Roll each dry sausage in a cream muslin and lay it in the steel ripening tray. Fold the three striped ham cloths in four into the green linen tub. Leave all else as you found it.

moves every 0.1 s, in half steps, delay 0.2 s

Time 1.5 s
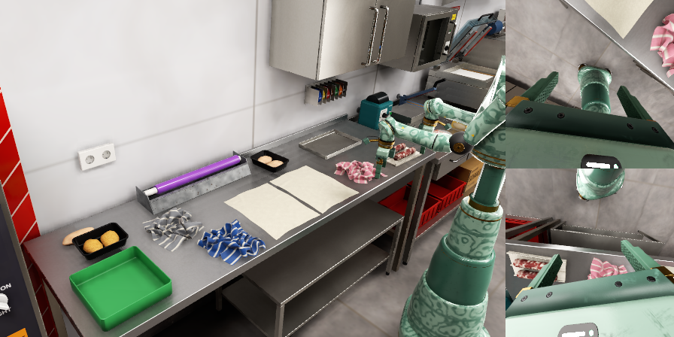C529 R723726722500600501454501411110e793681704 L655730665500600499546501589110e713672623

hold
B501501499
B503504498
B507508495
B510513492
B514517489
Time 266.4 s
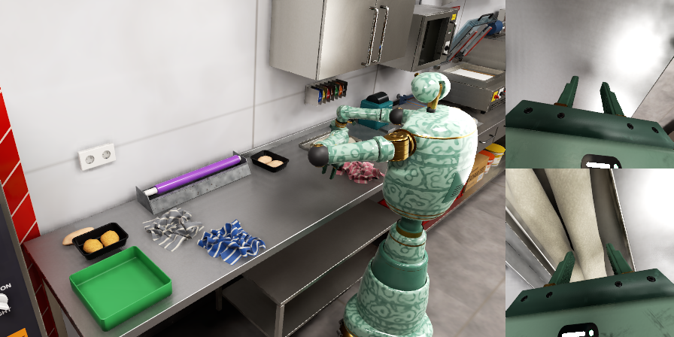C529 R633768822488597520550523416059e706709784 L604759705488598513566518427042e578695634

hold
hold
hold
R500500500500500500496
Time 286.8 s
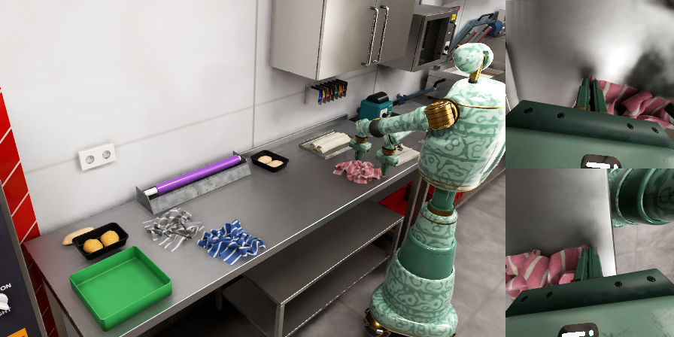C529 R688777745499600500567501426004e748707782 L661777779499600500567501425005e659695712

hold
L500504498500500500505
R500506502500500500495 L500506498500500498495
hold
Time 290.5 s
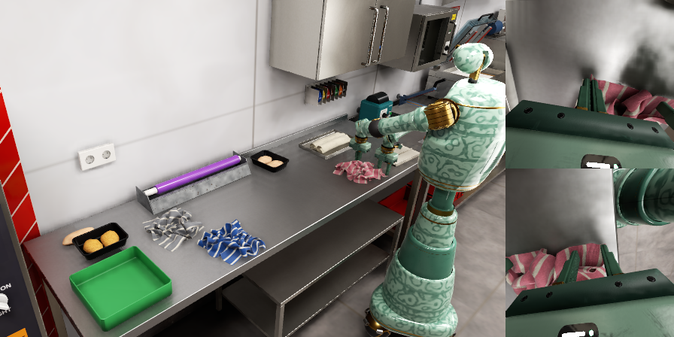C529 R687776747500600500567500426040e747706783 L661777779500600501567500425002e659696711

R500508500
R500508500
R500506500
R500508500
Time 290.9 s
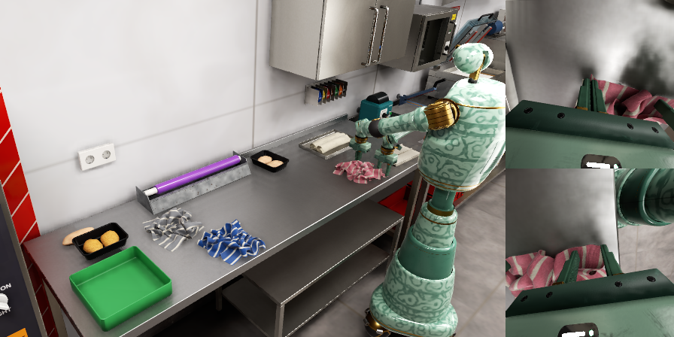C529 R687777747500600500567500426040e747706782 L661777779500600501567500425002e659696711

hold
R500508500500502500494
R500506500
hold
R502506500
hold
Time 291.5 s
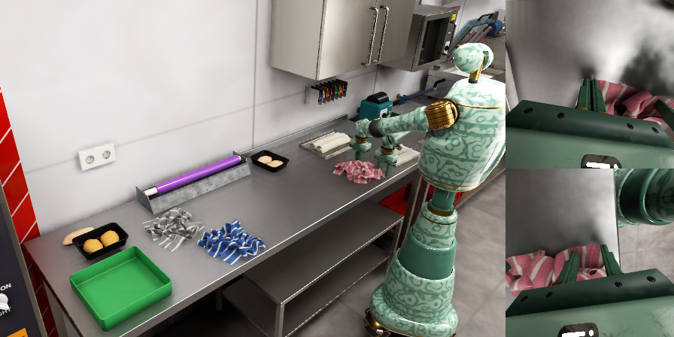C529 R687777747500600500566501425040e747707782 L661777779500600501567501425002e659696711

hold
hold
hold
R502506500500500500497
hold
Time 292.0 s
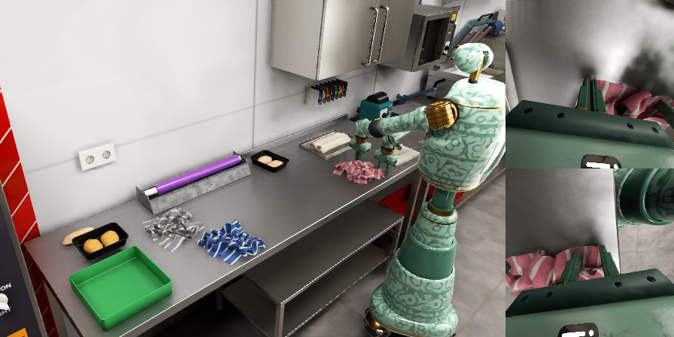C529 R687777746499600500566501425034e747707782 L661777779500600501567500425002e659696711

hold
hold
R502508502500500498496
hold
R502506500
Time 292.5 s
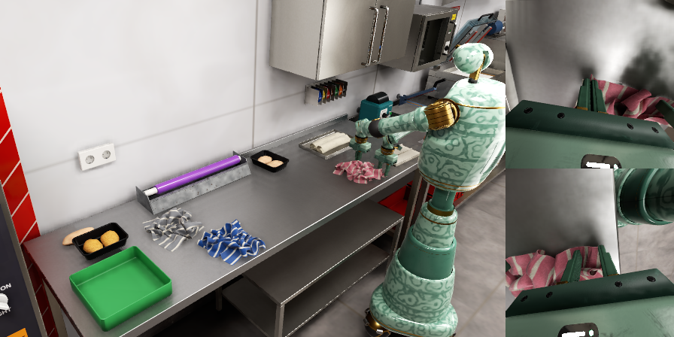C529 R687777746499600500566501425028e748707782 L661777779500600501567500425002e659696711

R502506500500500500500
R502506500500500500495
hold
hold
hold
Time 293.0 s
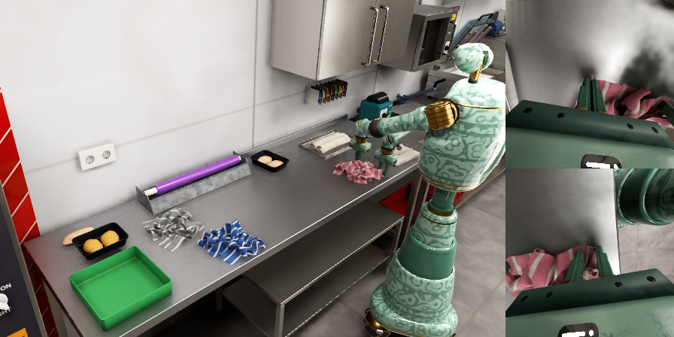C529 R687777746500600500567501425023e747707782 L661777779500600501567500425002e659696711

R502508502500500500496
hold
R502506502
hold
R502506500500500498496
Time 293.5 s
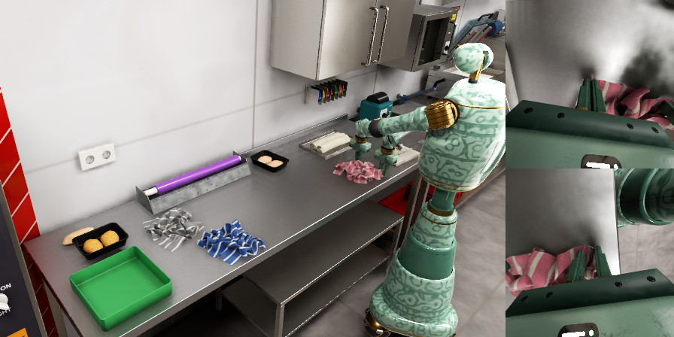C529 R687777746499600500567501425019e748707782 L661777779500600501567501425002e659696711

hold
R502508500
hold
R502506500500500500496
hold
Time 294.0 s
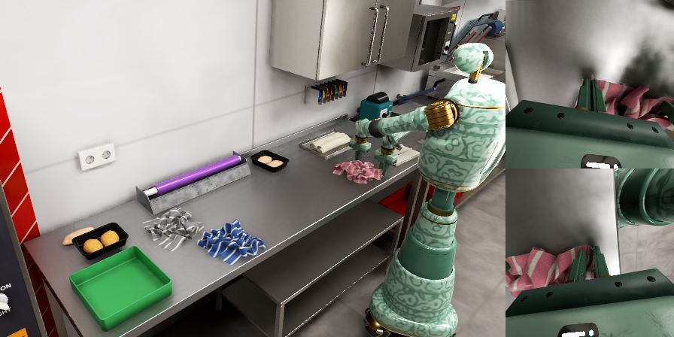C529 R687777746500600501567501426015e747707782 L661777779500600501567500425002e659696711

hold
hold
R502508502500500500497
hold
R502506502
